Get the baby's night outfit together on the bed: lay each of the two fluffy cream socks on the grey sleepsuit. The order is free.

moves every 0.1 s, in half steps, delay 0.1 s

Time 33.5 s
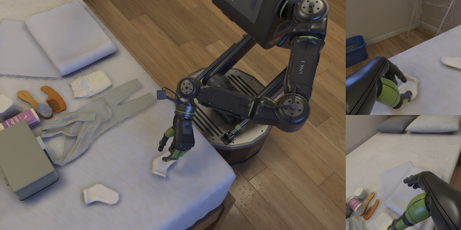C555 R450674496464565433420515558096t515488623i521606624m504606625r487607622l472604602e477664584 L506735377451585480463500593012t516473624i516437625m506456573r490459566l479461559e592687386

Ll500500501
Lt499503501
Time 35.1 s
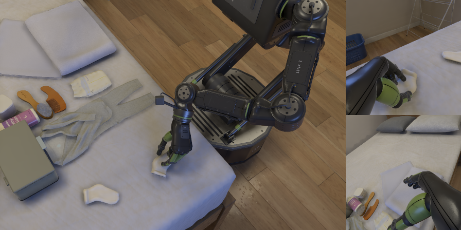C555 R450674496464565433420515558096t515488623i521606624m504606625r487607622l472604602e477664584 L505742377451585481463500593013t515473624i515433625m506456574r490460566l479461560e590687387

L500508502
L502508501
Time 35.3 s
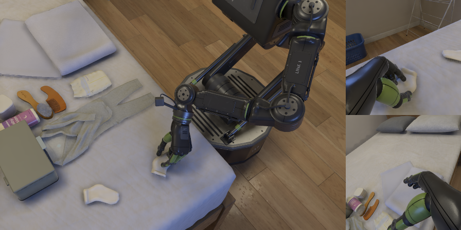C555 R450674496464565433420515558096t515488623i521606624m504606625r487607622l472604602e477664584 L505744377451585481463500593014t515473624i515433625m506456574r490460566l479461560e589688387

L502508500
L502510500
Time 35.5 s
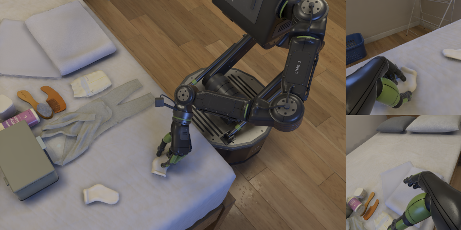C555 R450674496464565433420515558096t515488623i521606624m504606625r487607622l472604602e477664584 L505745377451585480463500593013t515473624i515433625m506456574r490460566l479461560e589689387

L502510500
L502498500
